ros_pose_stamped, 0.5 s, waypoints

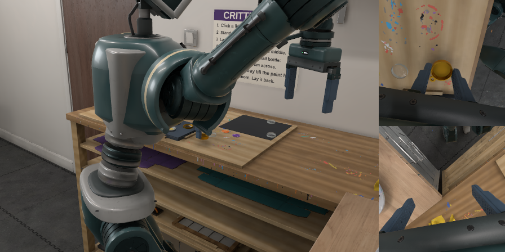R 325 -261 302, 0 0 -100, 0 100 0, 110. L 312 213 54, 0 0 -100, -95 -32 0, 40. Base. Camera -229 -824 500, 40 85 -34, 91 -42 2
right_pose: {position: {x: 0.3247, y: -0.2610, z: 0.3018}, orientation: {x: 0.000, y: 1.000, z: 0.001, w: 0.000}}
right_gripper: {position: 0.1100}
left_pose: {position: {x: 0.3118, y: 0.2132, z: 0.0542}, orientation: {x: -0.813, y: 0.582, z: -0.001, w: 0.001}}
left_gripper: {position: 0.0397}
base: {forward: 0.0000, left: 0.0000, turn_left: 0.000}

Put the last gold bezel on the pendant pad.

right_pose: {position: {x: 0.3246, y: -0.2607, z: 0.3020}, orientation: {x: 0.000, y: 1.000, z: 0.000, w: 0.000}}
left_pose: {position: {x: 0.2839, y: 0.3428, z: 0.0752}, orientation: {x: -0.652, y: 0.758, z: 0.000, w: -0.001}}
left_gripper: {position: 0.0359}
base: {forward: -0.0001, left: 0.0001, turn_left: 0.000}
